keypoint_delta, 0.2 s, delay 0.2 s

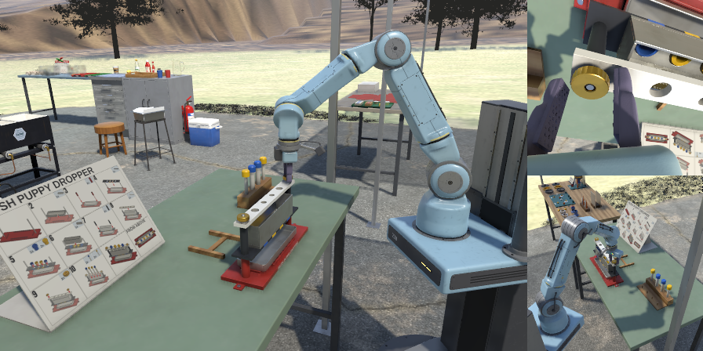R 67 409 1143, 0 100 0, 10 0 -100, 43. Camera 596, -1 33 94, 100 2 0

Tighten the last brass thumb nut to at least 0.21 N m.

R515500509455500473545500526
